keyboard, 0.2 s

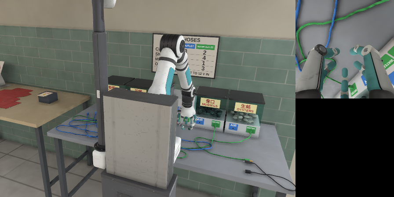R 266 667 1357, 5 99 15, 69 -15 71, 53, tips 0 -34 146, 33 -10 146, 20 28 147, -20 28 146, -32 -10 146. Base. Camera 751, 1 34 94, 100 -2 0

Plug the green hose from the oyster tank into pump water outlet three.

> d42 f3 s38 k1 e8 j2
